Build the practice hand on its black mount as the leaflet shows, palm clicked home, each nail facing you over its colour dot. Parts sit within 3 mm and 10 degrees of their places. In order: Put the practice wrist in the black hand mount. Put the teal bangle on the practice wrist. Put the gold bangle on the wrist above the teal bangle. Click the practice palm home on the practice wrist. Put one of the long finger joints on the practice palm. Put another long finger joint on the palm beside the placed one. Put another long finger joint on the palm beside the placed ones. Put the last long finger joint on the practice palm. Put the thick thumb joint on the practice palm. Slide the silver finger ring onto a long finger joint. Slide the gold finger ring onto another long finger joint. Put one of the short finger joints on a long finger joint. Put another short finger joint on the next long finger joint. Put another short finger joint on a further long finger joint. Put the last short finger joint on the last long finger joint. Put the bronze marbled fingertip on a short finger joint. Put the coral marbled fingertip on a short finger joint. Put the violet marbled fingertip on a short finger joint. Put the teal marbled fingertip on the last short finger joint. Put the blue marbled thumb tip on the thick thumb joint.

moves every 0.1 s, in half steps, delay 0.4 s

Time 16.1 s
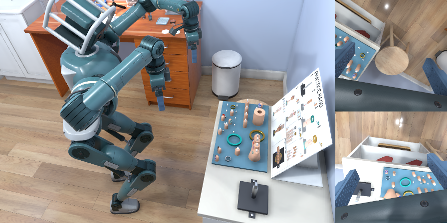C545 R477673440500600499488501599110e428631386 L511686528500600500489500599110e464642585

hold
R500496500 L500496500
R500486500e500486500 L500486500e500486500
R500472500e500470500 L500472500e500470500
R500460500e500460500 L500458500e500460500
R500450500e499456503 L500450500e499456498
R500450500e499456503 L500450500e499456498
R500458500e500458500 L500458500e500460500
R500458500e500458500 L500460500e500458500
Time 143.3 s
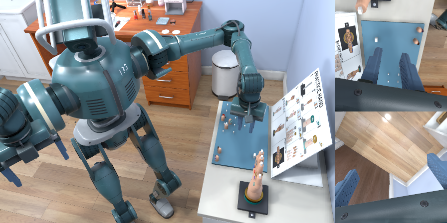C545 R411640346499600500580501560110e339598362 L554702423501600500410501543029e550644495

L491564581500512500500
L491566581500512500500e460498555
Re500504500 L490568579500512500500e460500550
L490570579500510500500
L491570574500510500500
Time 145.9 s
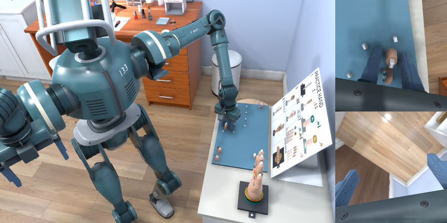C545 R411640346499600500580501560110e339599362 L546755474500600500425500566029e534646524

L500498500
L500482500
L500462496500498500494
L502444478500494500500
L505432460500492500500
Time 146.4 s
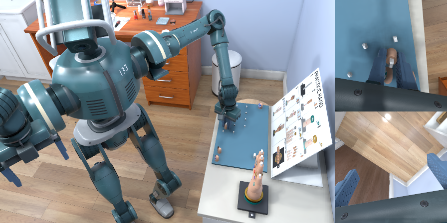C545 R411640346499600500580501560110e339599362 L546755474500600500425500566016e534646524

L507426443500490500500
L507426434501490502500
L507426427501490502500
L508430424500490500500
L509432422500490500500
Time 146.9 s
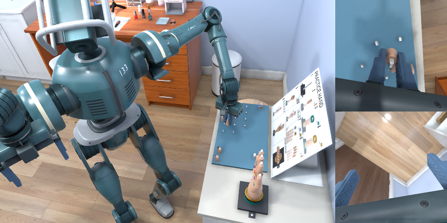C545 R411640346499600500580501560110e339599362 L547741468501600500422501563016e531644528

L509434422500490500500
L509436419500488500500
Re499500498 L508438417500488500500e540492432
L508438417500490500500
L510438416500490500500
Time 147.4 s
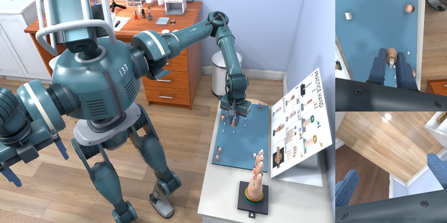C545 R411640346499600500580501560110e339599362 L549721447500600500416500555016e537646520

L509444414500490500500
L510444412500490500500
L510446412500490500500
L509450410499490498500
L508454408499488498500
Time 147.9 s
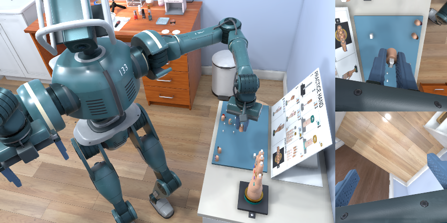C545 R411640346499600500580501560110e339599361 L552704425500600500411500546016e548644501

L509460406500488500500
L510470405500490500500
L511482402499490498500
L510508412499490498500
L509536426499490498500
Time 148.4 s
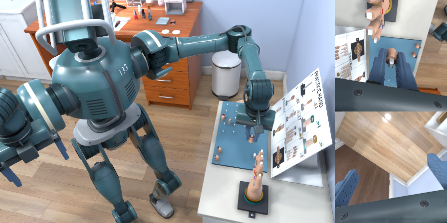C545 R411640346499600500580501560110e339599362 L555690399500600501407500536016e553639476

L507548455497492499500e489510460
L505544484497496499500e497510483
L503526498
hold
L500502500500500500500
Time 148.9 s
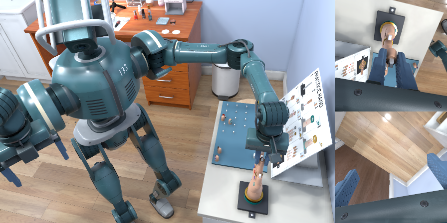C545 R411640346499600500580501560110e339599362 L558691376500600501404500527016e549638451

hold
L498504501
L498518501
L501532502
L501534502500498500500
L500526500
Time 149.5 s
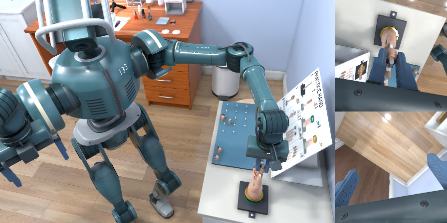C545 R411640346499600500580501560110e339598361 L558696375500600500403500526016e549640449

L500520500
L500514500
L500508500
hold
hold
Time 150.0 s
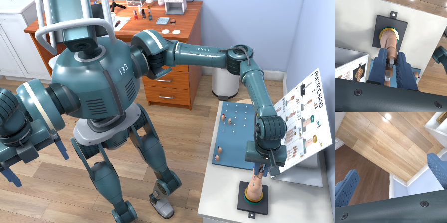C545 R411640346499600500580501560110e339598361 L558702375500600500403500525016e549643449

L500502500500500500510
L500502500500500500507
hold
hold
L500488500
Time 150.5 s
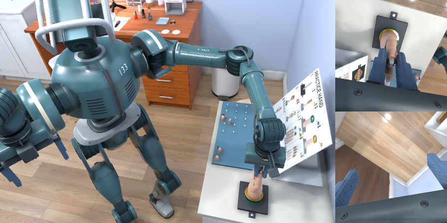C545 R411640346499600500580501560110e339598361 L558704375501600500403501525016e549644449

L500470500
L498446505500502500500
L494424517
L487430537500504500500
L476458564
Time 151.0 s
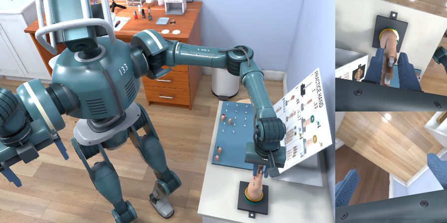C545 R411640346499600500580501560110e339599361 L558702375501600500403501525023e549643449

L470492581502504499506
L468520587501504502500
L468542587501504502500
L469554584501504502500
L469560579501504502500
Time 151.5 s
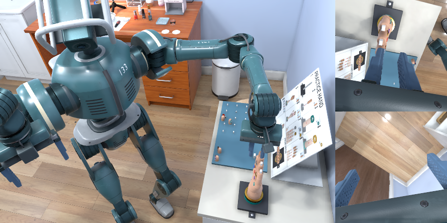C545 R411640346499600500580501560110e339598361 L554688386501600500404501527023e551637458

L472564576501504502500
L475566574500504500500
L476570571500504500500
L474574568501504502500
L476576564501504502500
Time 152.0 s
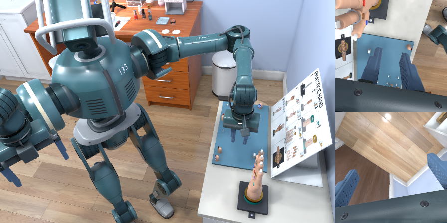C545 R411640346499600500580501560110e339599361 L545701409501600500405501531029e552642481

L479578560500504500500
L479580556500504500500
L480584550500504500500
L485588543500504500500
L490578531500504500500e501510497
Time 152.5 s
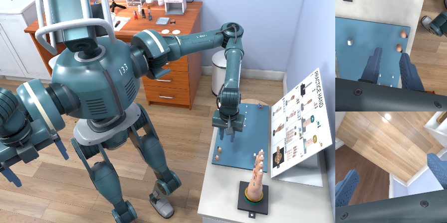C545 R411640346499600500580501560110e339599361 L538721427500600500406500535029e549648498

L494558517
L498534505500502500500
hold
L500502500
hold
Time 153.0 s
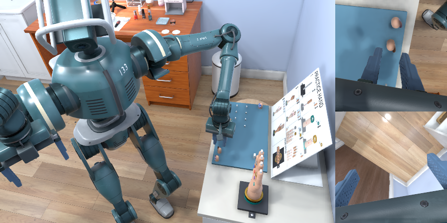C545 R411640346499600500580501560110e339599361 L534743439500600500408500539029e547652503

hold
L502512499500502500500
L504526500
L504534500500502500500
L500534500
L500526500
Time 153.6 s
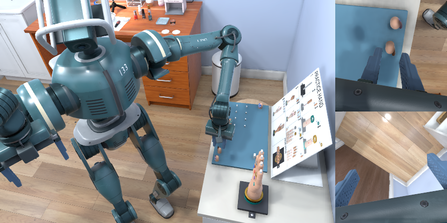C545 R411640346499600500580501560110e339599361 L534747439500600500408500539029e547653502

L500516500
hold
L500502500
L500500500500500500482
hold
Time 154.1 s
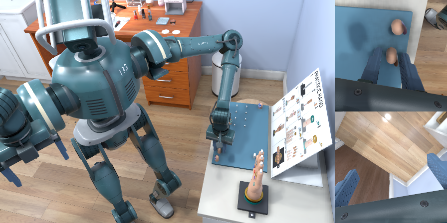C545 R411640346499600500580501560110e339599361 L534754439500600500409500541029e548656498

hold
hold
hold
hold
L500498500500500500493
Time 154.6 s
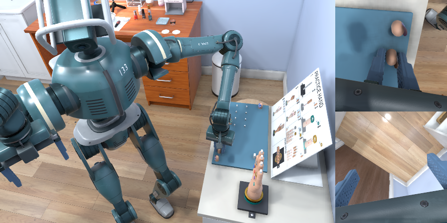C545 R411640346499600500580501560110e339599361 L534755439500600500409500541017e548656498

L500480500500500500504
L503458498
L510436485500498500500
L517420472500496500500
L523410459500494500500
L528406452501494502500
L531410448501494502500e511476475
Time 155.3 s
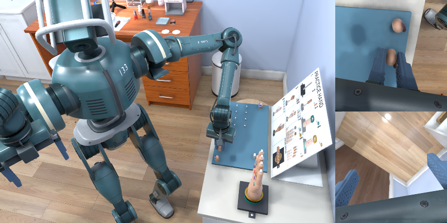C545 R411640346499600500580501560110e339599361 L535749439501600500409500541016e548654500

L533412445500494500500
L534412442
L534414442500496500500
L537416440500494500500
L538418437500494500500
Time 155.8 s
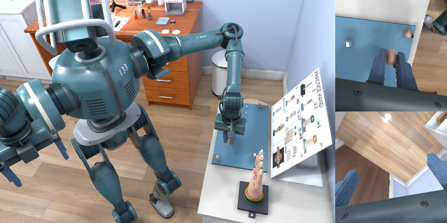C545 R411640346499600500580501560110e339599361 L542724426500600500406500535016e549649499

L539420434500494500500
L539424434501494497500
L540430432501494497500e502470430
L537446435500496500500e498474432
L528476452500496500500e497484449
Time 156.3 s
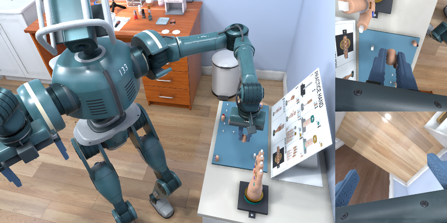C545 R411640346499600500580501560110e339599361 L552700410499600500405499531016e552643486

L518504471
L509512488
hold
hold
L500500500
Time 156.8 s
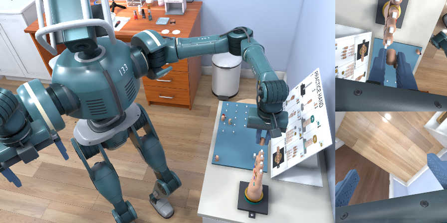C545 R411640346499600500580501560110e339599361 L562687394500600501403499526016e552637468

L500502500
L497516499499498498500
L497530499500498496500
L498532501
L500526500
L500520500
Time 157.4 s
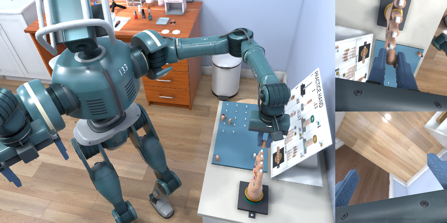C545 R411640346499600500580501560110e339599361 L562688393500600500403500526016e552637467

L500514500
L500508500
hold
hold
L500502500500498500510
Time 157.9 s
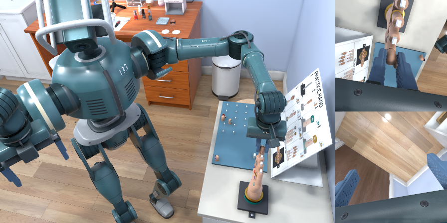C545 R411640346499600500580501560110e339599361 L562695393502600500403502525016e552640467

L500502500500498500507
L500500500500500500500
hold
L500488500
L500468500500502500500
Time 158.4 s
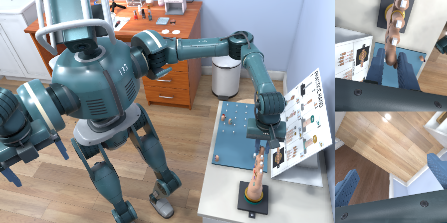C545 R411640346499600500580501560110e339599361 L562696393502600500403502524025e552640467

L497454511500510500500
L493452532500522500500
L488472560500534500500
L485502584500540500500
L485528596501544502506
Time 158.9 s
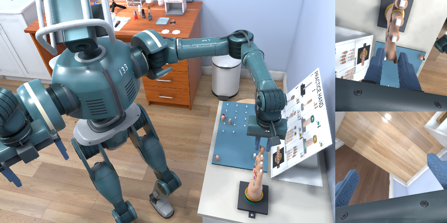C545 R411640346499600500580501560110e339599361 L562692393502600500404502526023e552639467

L483540597501546502500
L484548594500546500500
L485550591500546500500
L485554591503546501500
L486556588503546501500
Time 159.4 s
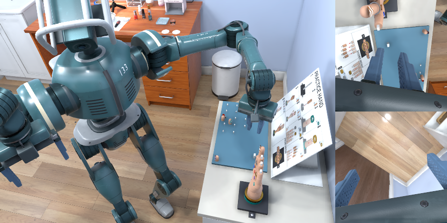C545 R411640346499600500580501560110e339599361 L559689411502600499416502554024e552640485

L486556586501544502500
L485558587501544502500
L486560586500546500500
L486560586500546500500e447504564
Re500504500 L487562583502546499500e447504557
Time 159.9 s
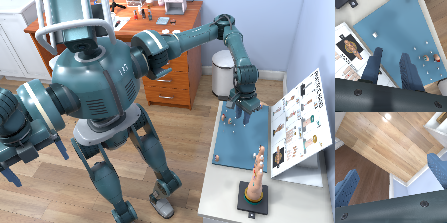C545 R411640346499600500580501560110e339599361 L554705438501600499452502588029e544645510

L487562583502546499500
L486562581500546500500
L486566581501546502500
L488568580502546499500e466488526
L489568578502544499500e472492520
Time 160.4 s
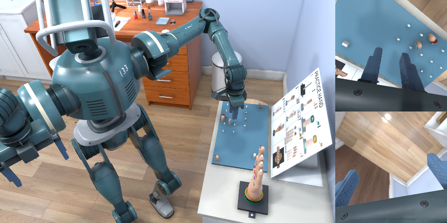C545 R411640346499600500580501560110e339599362 L549722462501600499493501600029e529646529

L490560560500538500500e485494511
L494548542500528500500
L495530524502518499500
L498512508
hold
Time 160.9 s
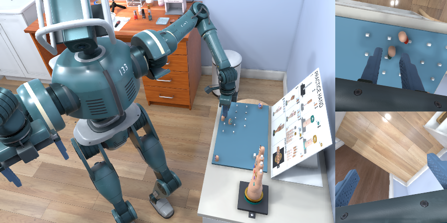C545 R411640346499600500580501560110e339599361 L545741483500600499535500594029e519643538

hold
L496514500
L493528499
L496534500
L497534499e530500476
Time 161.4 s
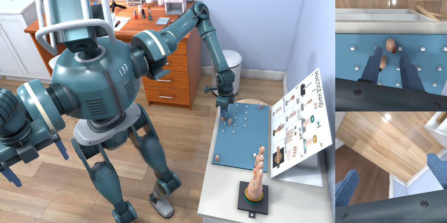C545 R411640346499600500580501560110e339599361 L545746488500600500546500589029e519642538

L500526500e527496478
L499516498e517498486
Le506502494
L500502500
hold
